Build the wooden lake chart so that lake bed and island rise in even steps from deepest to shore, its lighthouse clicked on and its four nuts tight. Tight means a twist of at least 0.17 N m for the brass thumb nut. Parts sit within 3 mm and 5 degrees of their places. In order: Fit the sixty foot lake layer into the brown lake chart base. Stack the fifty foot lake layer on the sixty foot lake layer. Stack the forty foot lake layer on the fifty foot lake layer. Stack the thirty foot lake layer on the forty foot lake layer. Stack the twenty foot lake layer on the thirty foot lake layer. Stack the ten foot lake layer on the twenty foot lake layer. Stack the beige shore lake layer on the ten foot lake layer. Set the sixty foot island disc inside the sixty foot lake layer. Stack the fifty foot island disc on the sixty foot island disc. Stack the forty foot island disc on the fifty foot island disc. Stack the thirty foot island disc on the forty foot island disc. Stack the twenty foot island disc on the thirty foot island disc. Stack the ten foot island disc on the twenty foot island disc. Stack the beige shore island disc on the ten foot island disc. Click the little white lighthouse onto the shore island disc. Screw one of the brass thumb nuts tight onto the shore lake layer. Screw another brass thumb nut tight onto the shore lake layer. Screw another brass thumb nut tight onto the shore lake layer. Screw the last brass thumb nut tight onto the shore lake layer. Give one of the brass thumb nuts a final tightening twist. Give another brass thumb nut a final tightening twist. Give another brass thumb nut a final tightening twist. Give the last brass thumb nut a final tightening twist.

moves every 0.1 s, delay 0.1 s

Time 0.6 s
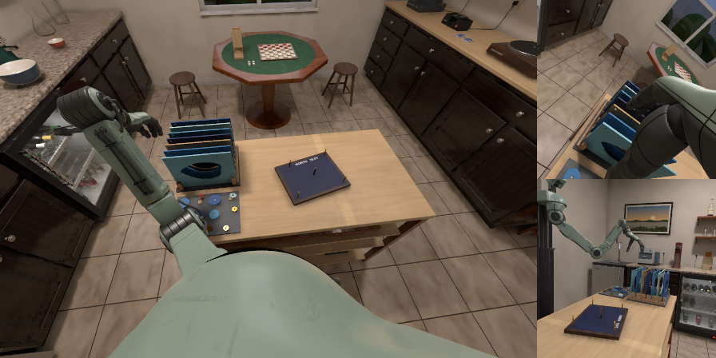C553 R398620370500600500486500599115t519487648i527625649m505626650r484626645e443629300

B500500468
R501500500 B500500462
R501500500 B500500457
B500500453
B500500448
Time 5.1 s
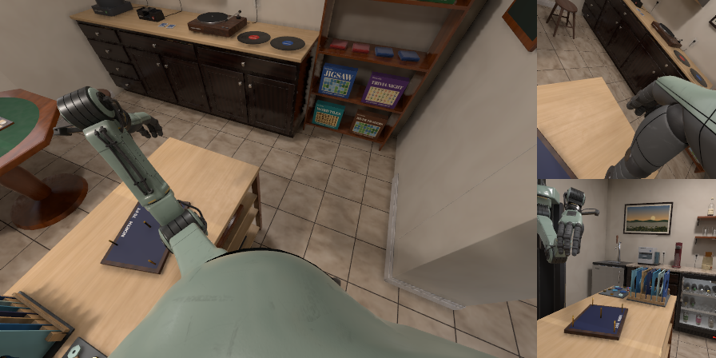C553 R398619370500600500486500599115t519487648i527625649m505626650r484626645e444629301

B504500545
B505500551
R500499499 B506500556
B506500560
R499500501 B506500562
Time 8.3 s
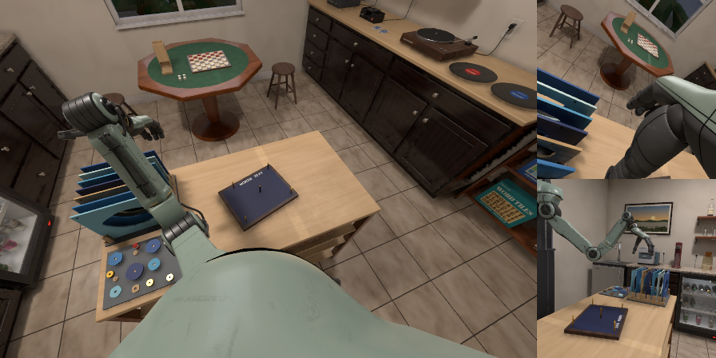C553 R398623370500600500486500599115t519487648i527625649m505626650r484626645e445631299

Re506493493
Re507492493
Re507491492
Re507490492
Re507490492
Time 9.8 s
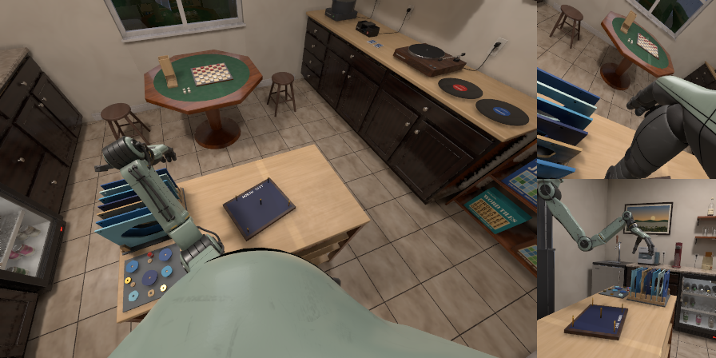C553 R398653370500600500486500599115t519487648i527625649m505626650r484626645e454645289

R500499500e501497499
hold
hold
hold
hold
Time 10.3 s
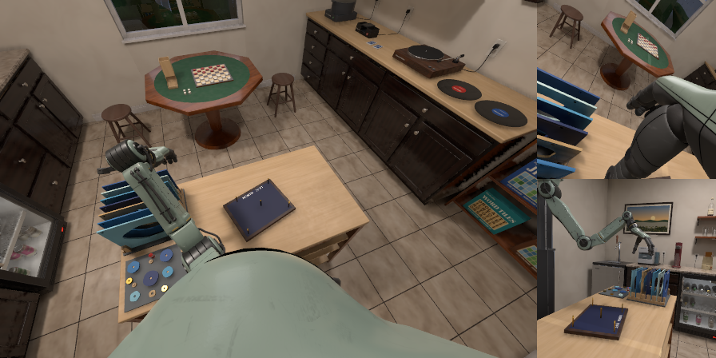C553 R398655370500600500486500599115t519487648i527625649m505626650r484626645e455645288

hold
Ri501500500r500496501
Ri502500500m501500500r500473498
Ri503500500m502500500r501433476
Rm503500500r502430446
Rr503456440
Rr502488459
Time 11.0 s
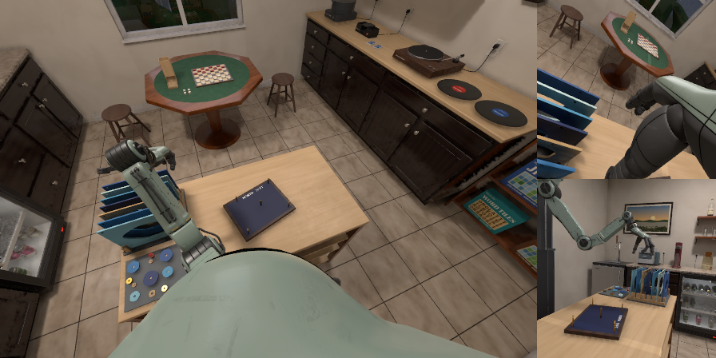C553 R398655370500600500486500599115t519487648i530625649m507626650r485560621e455645288

Rr501501486
Rr500500495
R499500500t500502501i500495501m500498500
R495503499500499500500t500506501i500492501m500494500
R489507498501498500500t500509501i500489500m500491500
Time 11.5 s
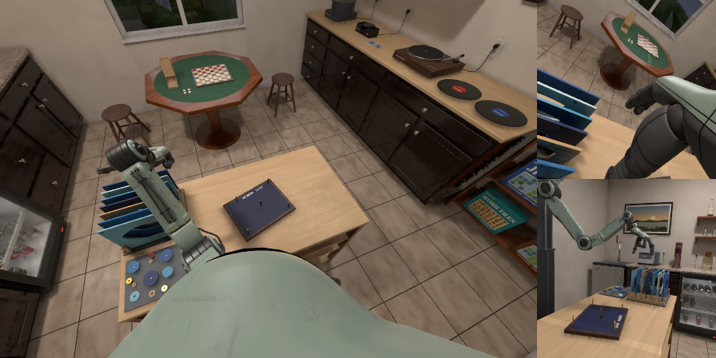C553 R398655370500600500486500599115t519487648i530624650m508625650r486548580e455645288

R480512497502497500500t500511501i500490500m500489500
R471517495503496501500t500509501i500490500m500489500
R463521494504495501500t500506500i500490500m500489500
R458524494504494501500t500504499i500489500m500489500
R457525494504493502500t500503498i500489500m500489500
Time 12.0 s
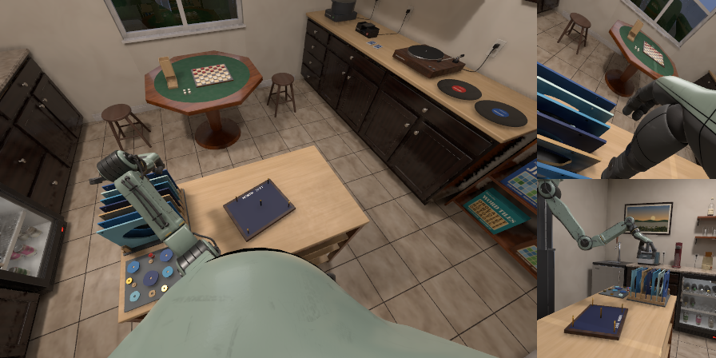C553 R385663368500600504480496598087t520502651i530606650m508609650r486548580e452645285

R458525493505493502500t500506499i501489500m500489500
R459525493505494502500t500508500i500489500m500489500
R462523494504494502500t500510500i500489500m500489500
R469520495503495502500t500511500i500489500m500489500
R478515496502497502500t500511500i500494500m500489500
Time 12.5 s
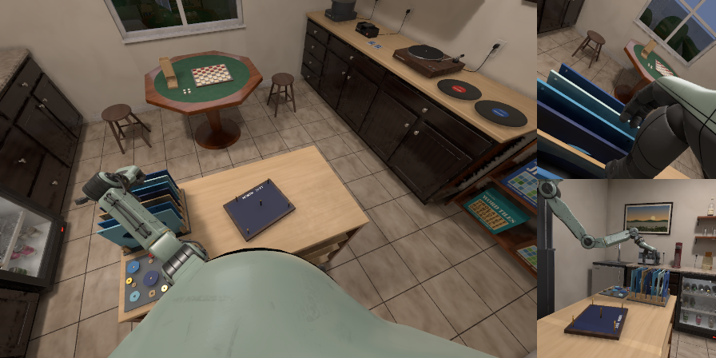C553 R362676365497599511468489594060t520511649i530589650m508592650r486548580e445642282

R488509498502498501500t500511500i500494500m500495500
R495504499t500511500m500495500
R499502500t500511500m500497500
Rt500504499i500496499m500496499
Rt499500500i500499500m500499500
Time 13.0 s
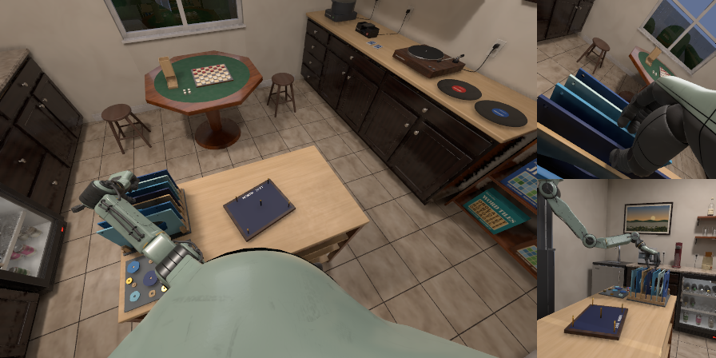C553 R355681364496599513465486593033t520528649i531580650m508581650r486548580e442641281

Rt500501500
Rt500504500i500499500m500499500
Rt501517496i499493498m500492497r500501497
Rt500502500i500501500m500499500r500501500
Rt500499501m500502501r500500501
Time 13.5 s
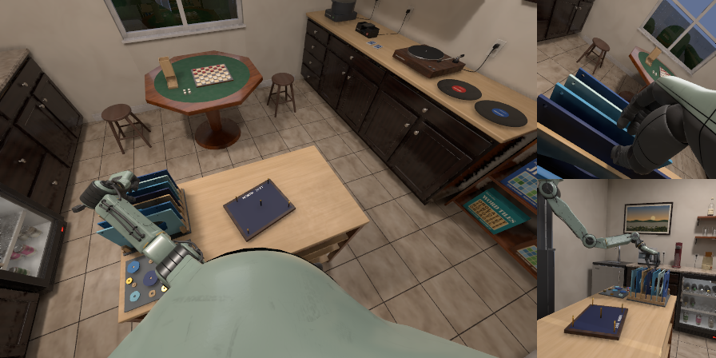C553 R355681364495599513465486593023t520534648i530576649m508577649r486548579e442641281

hold
hold
hold
R500503500t500503500i500497500m500497500
R500506500t500506500i500495500m500495500
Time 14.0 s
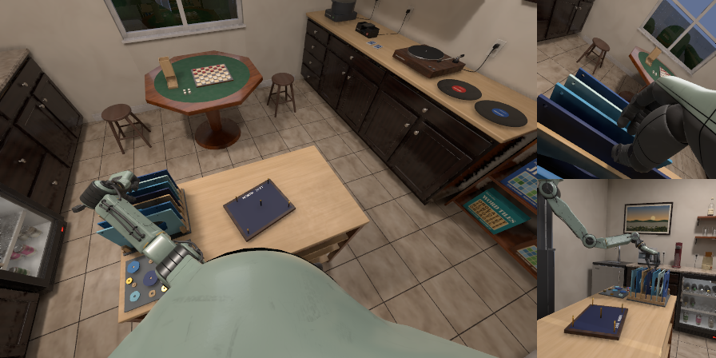C553 R355681364495599513465486593026t520533649i531579650m508579650r486548580e442641281

R500510500i500495500m500495500
R500513500t500505500i500495500m500495500
R500514500t500505500i500495500m500495500
R500513500t500505500i500495500m500495500
R500510500t500505500i500494500m500495500
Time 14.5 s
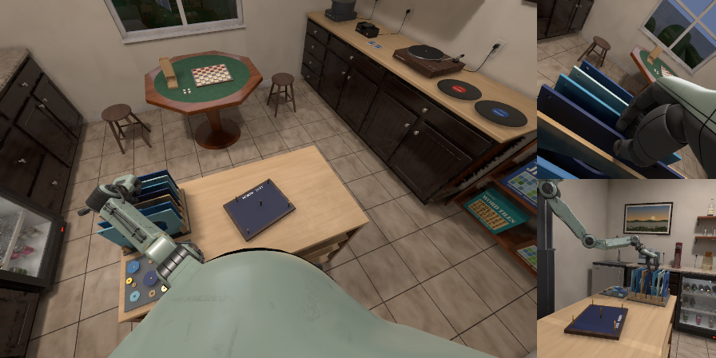C553 R355688364496599513465486593010t520541649i531571650m508571650r486548580e443642281

R501507500t500505500i500494500m500495500
R500504500t499505500i500494500m500495500
R500504500t500507497i499496498m500497498
Rt502522491i498490495m499491494r500500497
Rt505535483i496484492m498485491r500500496
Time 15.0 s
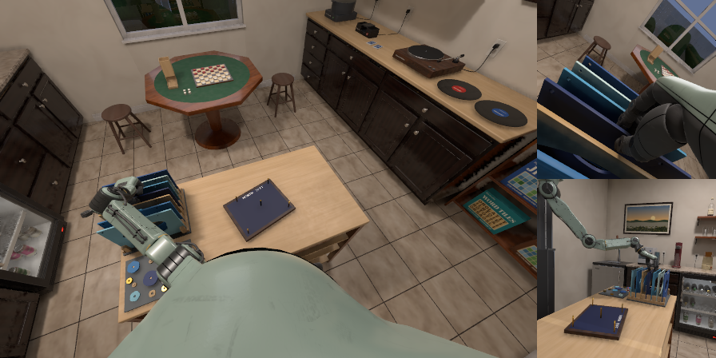C553 R355690365495599514465486593002t519545649i531566650m508566650r486548580e443642281

Rt505538481i496481492m498483491
Rm499483491r500500496
hold
R501499500i495482491m504483490r500500497
R500495500499500500500m503482490r500501497
